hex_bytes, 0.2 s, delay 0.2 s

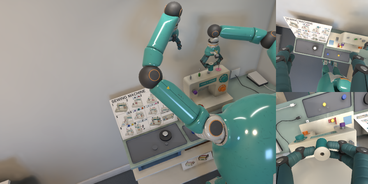R 335 764 1030, 0 100 0, -99 0 -12, 22, tips 0 -21 129, 12 17 130, -12 19 130. L 62 535 891, -14 96 24, 90 2 44, 126, tips 0 75 145, 12 -74 147, -12 -74 147. Base. Camera 1136, -11 65 75, 99 17 0

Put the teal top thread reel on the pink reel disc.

62064E8027ED80D72EEFC800800800800800800800800800800800800800800800000800800800800800800800800800800800800
